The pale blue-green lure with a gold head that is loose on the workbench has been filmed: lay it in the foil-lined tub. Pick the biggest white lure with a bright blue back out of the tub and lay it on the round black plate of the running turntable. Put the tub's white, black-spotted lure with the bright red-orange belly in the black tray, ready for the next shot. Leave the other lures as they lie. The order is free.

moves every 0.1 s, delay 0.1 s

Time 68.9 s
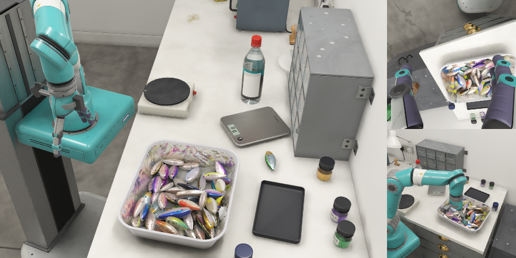C540 R433670449500600500538500593106t500437622i510562623m490562623e414620512

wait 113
R511507498500499499500t500502500i500498500m500498500
R523514496499496499500t500511500i500489500m500489500
R535521494498490496500t500512500i500488500m500488500
R541524493496484494500t500511499i500489499m500489499
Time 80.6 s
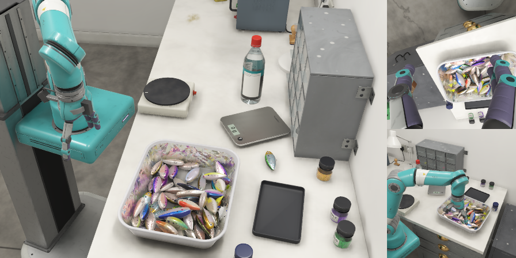C540 R441675448502600499532500595094t500445623i510553624m490553624e417621510

R543526493494480492500t500508499i500490499m500490499
R544526493493479491500t500506500i500489500m500489500
R544527493492478491500t500506500i500488500m500488500
R544527493491478492500t500506500i500488500m500488500
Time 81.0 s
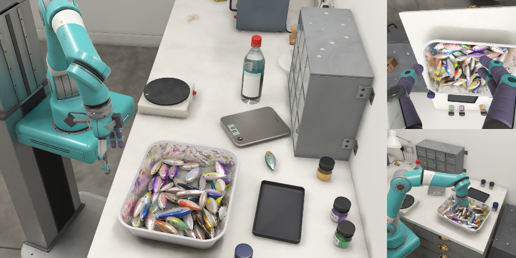C540 R459686445514599493504507600073t500454622i510541623m490541623e422623508

R544527493490478492500t500507500i500488500m500488500
R544527493490478493500t500508500i500494500m500494500
R542527492490480494500t500508500i500495500m500495500
R540528493491483494500t500509500i500496500m500496500
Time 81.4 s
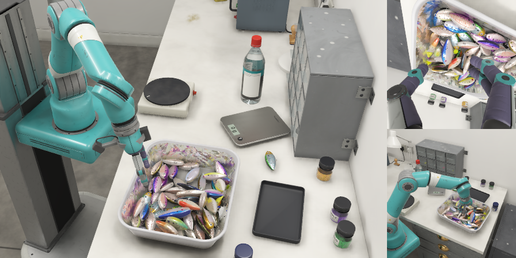C540 R475695442525596487478519596056t500461622i510532623m490532623e426625505

R532526494494489496500t500509500
R523524495t500501500i500496500m500496500
R513520496499499499500t500508498i500491498m500491498
R506514498t500503500i500498500m500498500
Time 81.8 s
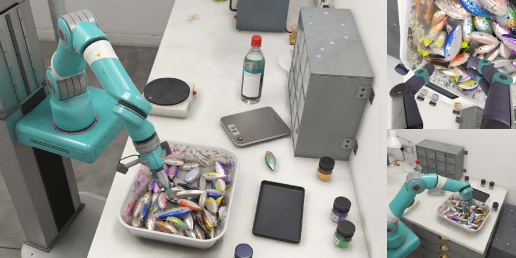C540 R487707439531594484467526591043t500469622i510526623m490526623e434631499

R501507499t500510498i500495499m500495499
R500502500t500500501i500504501m500504501
hold
hold
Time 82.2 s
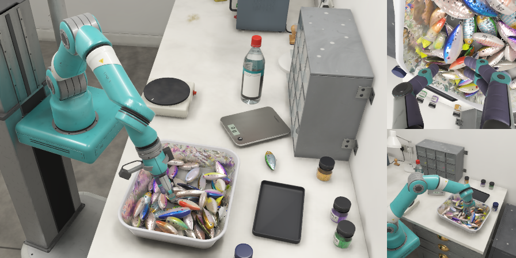C540 R488709439531594484467527591038t500473622i510526623m490526623e434632499

Rt500498500
hold
hold
hold
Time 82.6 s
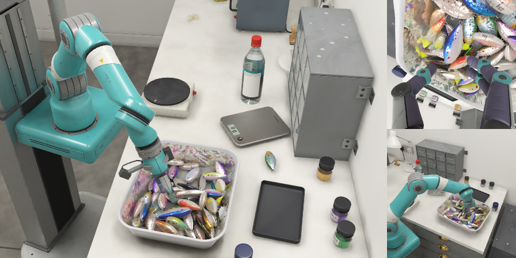C540 R488709439531594484467527591042t500471622i510527623m490527623e434632499

hold
hold
hold
hold
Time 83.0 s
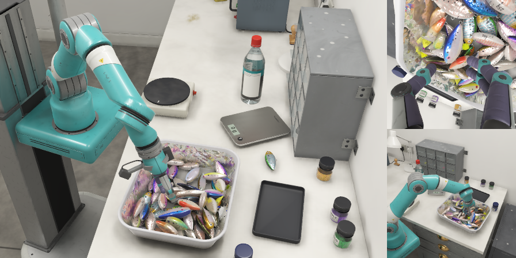C540 R488708439531594484467527591042t500471622i510527623m490527623e434632499

hold
hold
hold
hold
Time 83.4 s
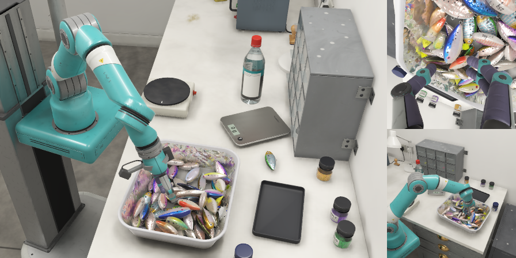C540 R488709439531594484467527591042t500471622i510527623m490527623e434632499

hold
hold
hold
hold
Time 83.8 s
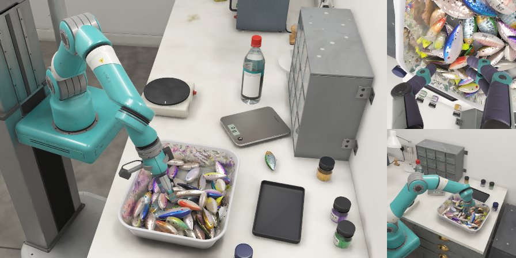C540 R488709439531594484467527591042t500471622i510527623m490527623e434632499

hold
hold
hold
hold
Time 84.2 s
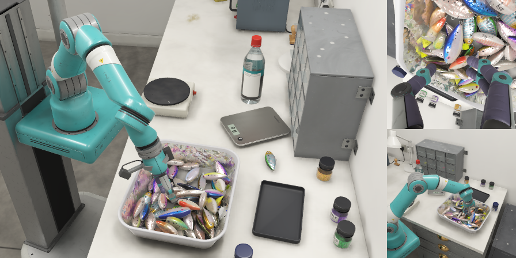C540 R488709439531594484467527591042t500471622i510527623m490527623e434632499

hold
hold
hold
hold
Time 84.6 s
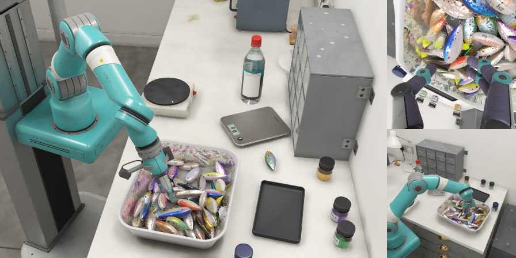C540 R488709439531594484467527591042t500471622i510527623m490527623e434632499

hold
hold
hold
hold
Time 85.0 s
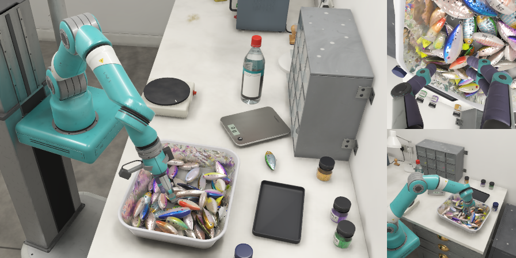C540 R488709439531594484467527591042t500471622i510527623m490527623e434632499

hold
hold
hold
hold
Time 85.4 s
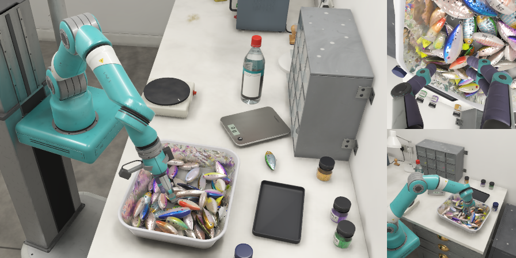C540 R488709439531594484467527591042t500471622i510527623m490527623e434632499

hold
hold
hold
hold
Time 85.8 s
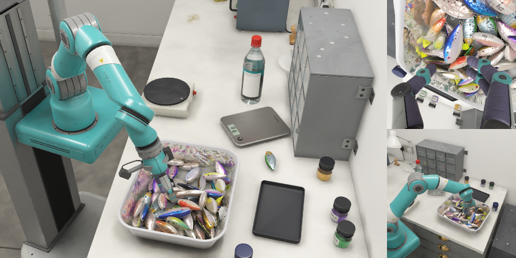C540 R488709439531594484467527591042t500471622i510527623m490527623e434632499

hold
hold
hold
hold
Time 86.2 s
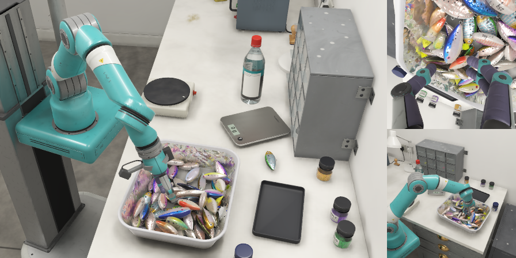C540 R488709439531594484467527591042t500471622i510527623m490527623e434632499

hold
hold
hold
hold
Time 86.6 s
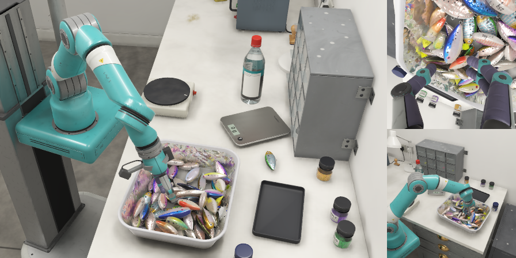C540 R488709439531594484467527591042t500471622i510527623m490527623e434632499

hold
hold
hold
hold
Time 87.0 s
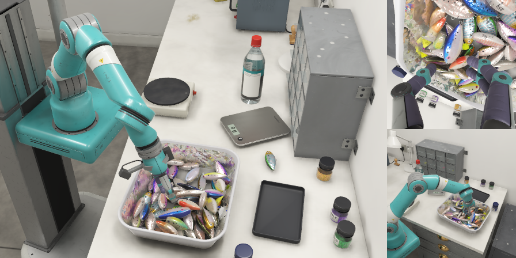C540 R488709439531594484467527591042t500471622i510527623m490527623e434632499

hold
hold
hold
hold
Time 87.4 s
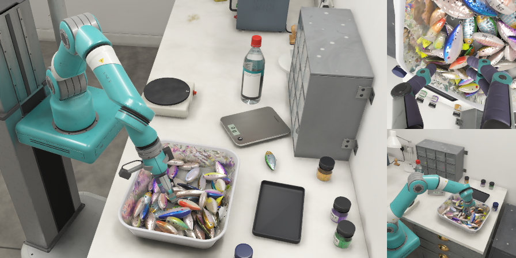C540 R488709439531594484467527591042t500471622i510527623m490527623e434632499

hold
hold
hold
hold
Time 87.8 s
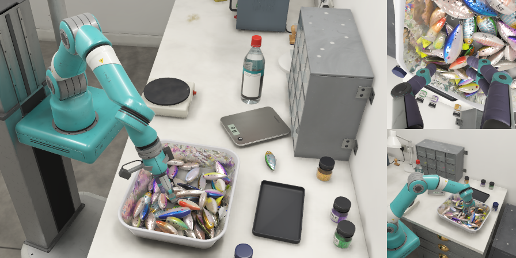C540 R488709439531594484467527591042t500471622i510527623m490527623e434632499

hold
hold
hold
hold
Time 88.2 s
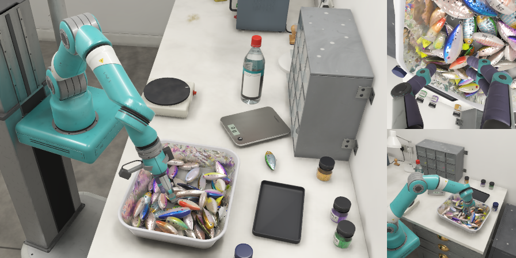C540 R488709439531594484467527591042t500471622i510527623m490527623e434632499

hold
hold
hold
hold
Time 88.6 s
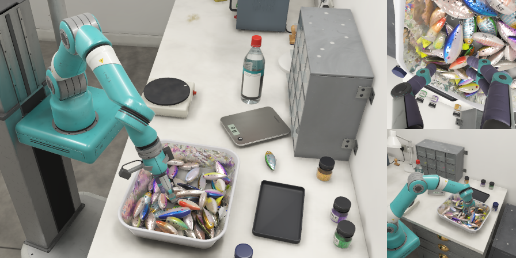C540 R488709439531594484467527591042t500471622i510527623m490527623e434632499

hold
hold
hold
hold
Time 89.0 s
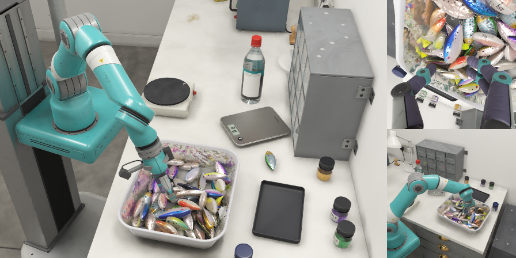C540 R488709439531594484467527591042t500471622i510527623m490527623e434632499

hold
hold
hold
hold
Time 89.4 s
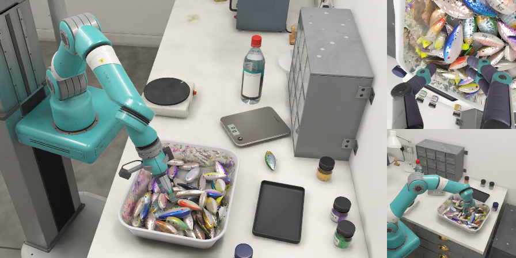C540 R488709439531594484467527591042t500471622i510527623m490527623e434632499

R505515498499500500500
R509528497498500501500
R509531497497500502500
R506525497497500501500
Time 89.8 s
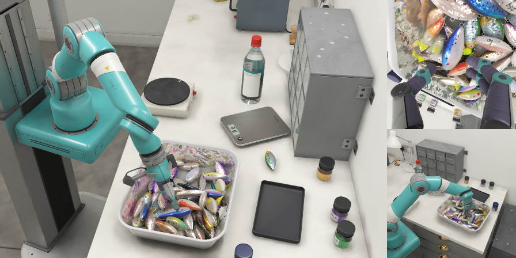C540 R490717438530594481467528590042t500471622i510527623m490527623e438635496

R503518498
R502514498
R501509499501504499500
R499505499502507498500
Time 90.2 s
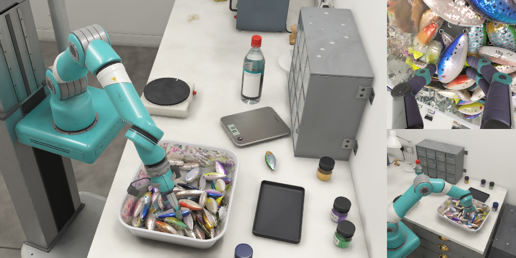C540 R491723437530593480467530590042t500471622i510527623m490527623e439637494

R498503499502509498500
R498502499502509498500
Ri500503501
Ri500504501
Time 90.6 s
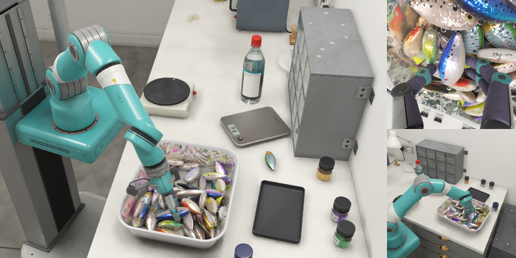C540 R491724437530593479479528594041t500471622i510525623m490527623e439637494

hold
Rt500505500i500496501m500495500
hold
Rt500505500m500495500
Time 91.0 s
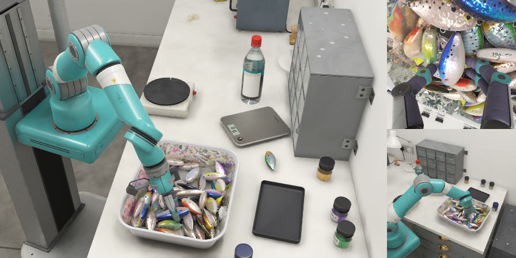C540 R491724437530593479479528594035t500474622i510523623m490525623e439638494

Rt500499500i500501500m500495500
Rt500499500m500495500
Rm500495500
Rt500502500i500499500m500499500
